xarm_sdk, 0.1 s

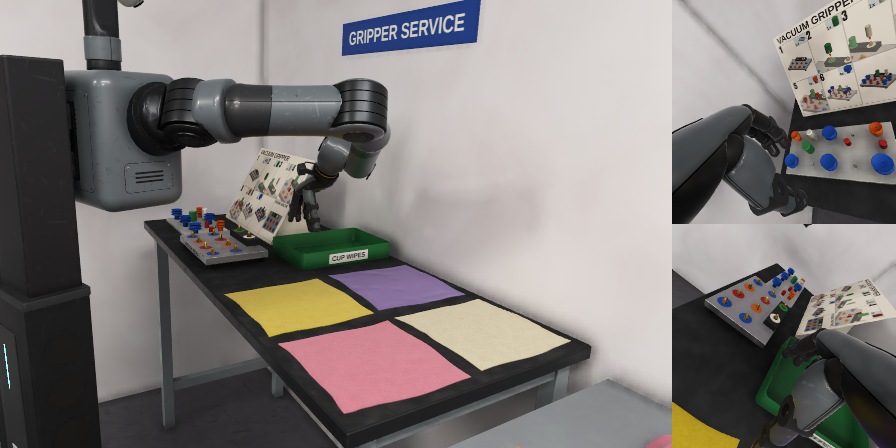R 488 -136 147, -1 1 -100, 34 94 1, 96, tips 17 -13 122, 29 106 123, 6 107 125, -18 107 121. L 489 483 257, -1 0 -100, -97 -25 1, 53, tips 17 -9 124, 26 -79 125, 6 -79 124, -13 -41 66. Base. Camera -471 -973 452, 77 59 -24, 62 -79 4
right.set_servo_cartesian([487.9, -135.7, 147.4, 179.6, -0.5, 160.0])
right.set_gripper_position(850)
right.move_thumb(16.9, -12.7, 121.9)
right.move_index(29.1, 106.0, 123.5)
right.move_middle(5.6, 107.0, 124.6)
right.move_ring(-18.0, 106.8, 121.1)
left.set_servo_cartesian([488.8, 482.6, 257.1, 179.7, 0.0, -75.8])
left.set_gripper_position(471)
left.move_thumb(17.1, -9.3, 123.7)
left.move_index(26.4, -78.6, 124.6)
left.move_middle(5.6, -79.5, 124.4)
left.move_ring(-13.1, -40.5, 66.2)
base.move(0.0, 0.0, 0.0)

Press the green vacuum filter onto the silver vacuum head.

right.set_servo_cartesian([488.2, -135.7, 147.5, 179.6, -0.6, 160.0])
right.move_thumb(16.8, -12.7, 121.9)
left.set_servo_cartesian([518.5, 488.1, 235.9, 180.2, -0.2, -71.3])
left.set_gripper_position(443)
left.move_thumb(17.1, -13.3, 123.7)
left.move_index(26.6, -79.1, 124.8)
left.move_middle(5.6, -79.0, 124.6)
left.move_ring(-13.1, -40.5, 67.2)
